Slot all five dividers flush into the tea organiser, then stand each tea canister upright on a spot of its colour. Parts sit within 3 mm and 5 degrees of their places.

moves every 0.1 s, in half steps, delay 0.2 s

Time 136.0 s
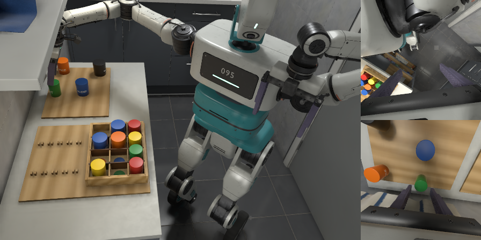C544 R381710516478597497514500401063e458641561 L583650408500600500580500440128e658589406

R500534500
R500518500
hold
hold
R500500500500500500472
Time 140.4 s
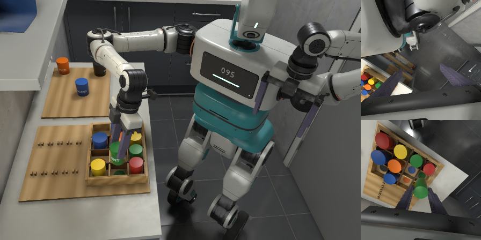C544 R466696410481597489551500414047e443642483 L583650408500600500580500440128e658589406

hold
hold
hold
R498520501
R498540501
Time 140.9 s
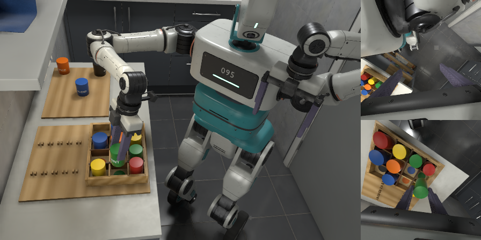C544 R466697410481597488551500414047e443642483 L583650408500600500580500440128e658589406

R498548501
R500546500
R503546501
R500544500
R500538500
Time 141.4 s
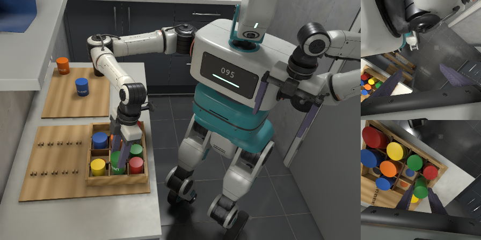C544 R466709410481597489551500414047e443648484 L583650408500600500580500440128e658589406

R500528500
R500514500
hold
hold
hold
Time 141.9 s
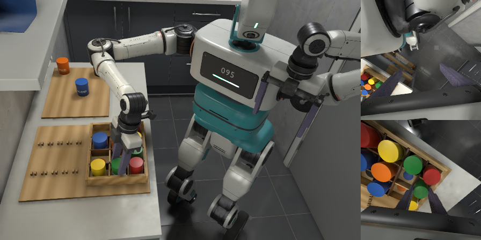C544 R466715410481597488551500414047e443651484 L583650408500600500580500440128e658589406

R500500500500500500511
hold
hold
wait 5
R501476502
R497450508
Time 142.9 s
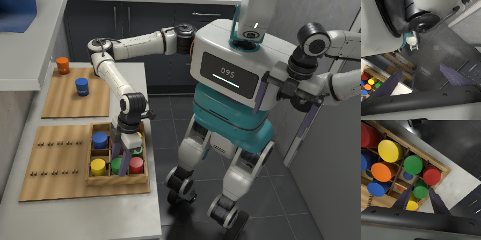C544 R466715410481597488551500414058e443651484 L583650408500600500580500440128e658589406

R480442533501506502500
R462448561499510503511
R451466582499512503500
R445488591499514503500
R444498594499514503500
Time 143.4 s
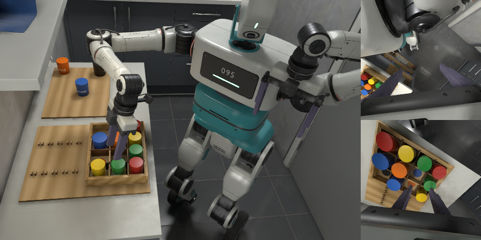C544 R458702422478597489545500411058e440645497 L583650408500600500580500440128e658589406

R444500594500514504500
R445500596500516504500
R444500594501516502500
R444500594501514502500
R444500594500514504500
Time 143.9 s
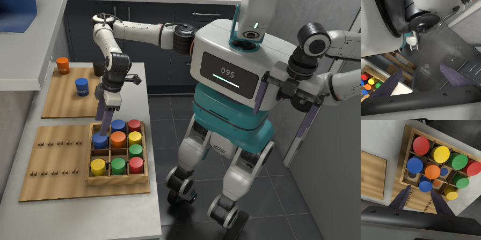C544 R443702449474596491532500405069e441645527 L583650408500600500580500440128e658589406

R444500594500514504500
R444500594500514504500
R445500596500514504500
R445498596502516504500e553496577
R444498594502516504500e552500566
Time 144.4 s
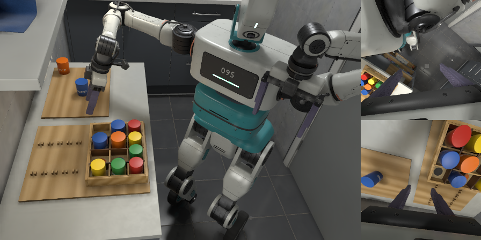C544 R427702475469595493520499402069e453643555 L583650408500600500580500440128e658589406

R444500594500514504500e553502559
R442500595500514504500
R444500594500514504500
R445500596502516504500
R445498596502516505500e540498530
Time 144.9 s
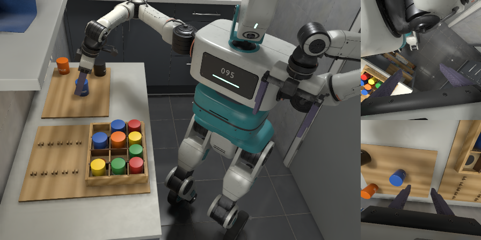C544 R411702502466594498506499400069e468643571 L583650408500600500580500440128e658590406

R445498596501514506500e535504524
R445500596500514504500e531502519
R444500594500514504500e521498512
R444498594502514505500e515500509
R445498596502516505500e506502504
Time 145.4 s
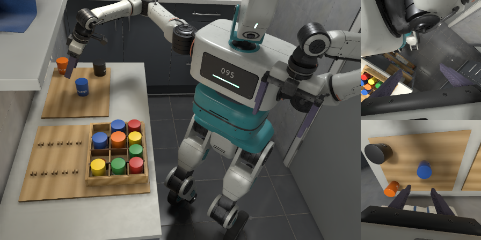C544 R396702529462593503492500400069e478643577 L583650408500600500580500440128e658590406

R445502596502516504500e503500501
R447504590500514504500e497502499
R452508583502512505500e495506498
R463516563502510504500
R475522542501506502500
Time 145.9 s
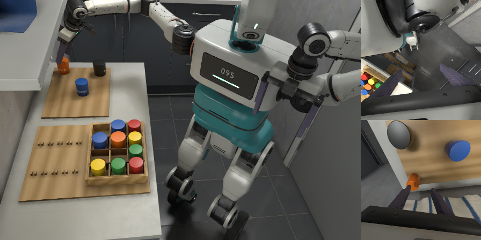C544 R381703554460591509478500402069e478644577 L583650408500600500580500440128e658590406

R487518519
R497514503501502502500
R501510497
hold
R500502500
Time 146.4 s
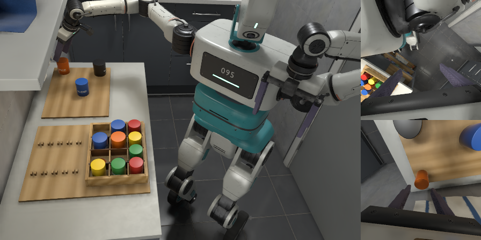C544 R378707560459591511475500403069e477644576 L583650408500600500580500440128e658589406

hold
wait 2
R500520500
R500540500
R500542500
R500532500
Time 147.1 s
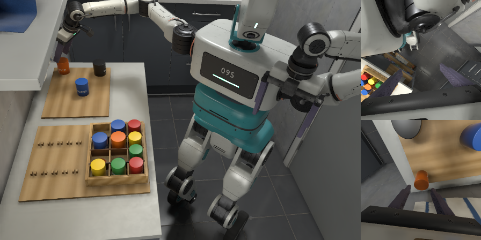C544 R378710560459591511475500403069e477644576 L583650408500600500580500440128e658589406

R502516499
R502506499
hold
R500500500500500500473
hold
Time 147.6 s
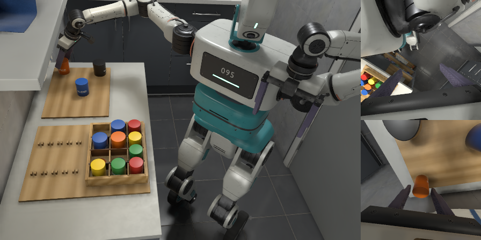C544 R378716560459591511475500403069e476644576 L583650408500600500580500440128e658589406

hold
hold
hold
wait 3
R503474501e506504504
R508448498500498500500e513504509
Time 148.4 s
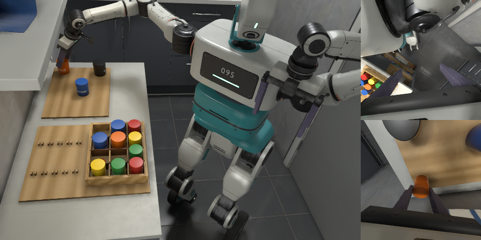C544 R378716560459591511475500403052e476644576 L583650408500600500580500440128e658589406

R519426489500496500500
R530412473500492500500
R538418454500488500500
R544434434500482500500e514498507
R548454417500476500500e505502502
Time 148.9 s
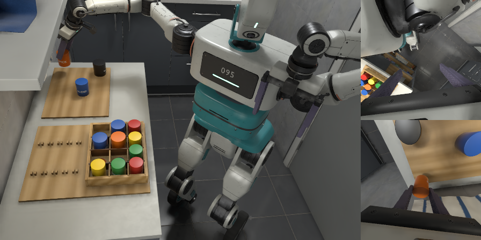C544 R383699556458590509480500402052e481642579 L583650408500600500580500440128e658589406

R547472406499474498500e500502500
R547488400499474498500e495502498
R548498397499472498500e489500494
R546502398499472498500e482498490
R546502398499472498500e477502488
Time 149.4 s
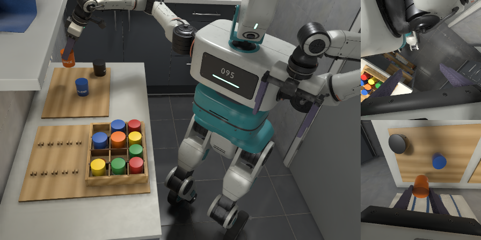C544 R396689531457590499502500400052e481643579 L583650408500600500580500440128e658589406

R546500398500472500500e471506485
R546500398500472500500
R547500400497472499500
R548500399497472499500
R548500399499472498500
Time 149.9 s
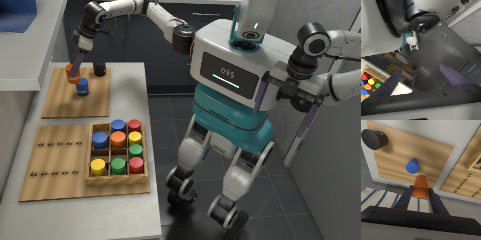C544 R409690503459591489529501404052e473643574 L583650408500600500580500440128e658589406

R546500398500472500500
R547500400500472500500
R547500400500472500500
R547500400499472498500
R548500399497472499500
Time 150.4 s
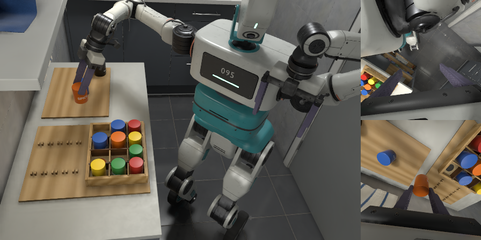C544 R422690474464591478553501415052e457643560 L583650408500600500580500440128e658589406

R549500401498474501500
R549500401500474500500
R547500400500472500500e460500413 Le501500502
R547500400498472501500
R545502405498474501500
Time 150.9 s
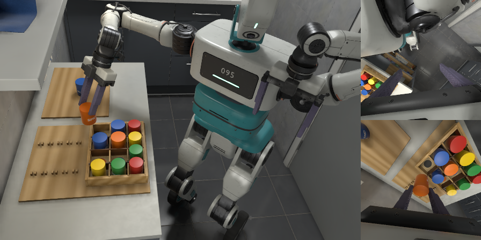C544 R436690446471591470573501432052e444644537 L583650408500600500580500440128e658589406

R544510414499476498500
R534518434499482498500
R520522458498488501500
R511518480
R505514496
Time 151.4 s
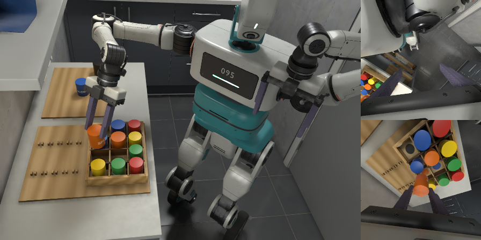C544 R447693424479591464586500449052e439646518 L583650408500600500580500440128e658589406

R500508500500498500500
R498504501
hold
hold
hold
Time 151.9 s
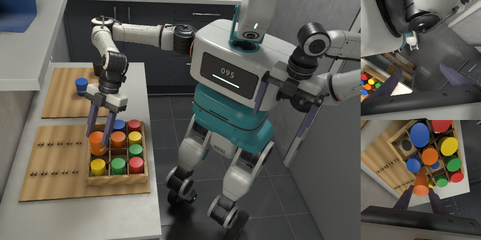C544 R447696422479591463587500451052e439647518 L583650408500600500580500440128e658589406

R500518500
R500536500
R500542500
R500540500
R500542500
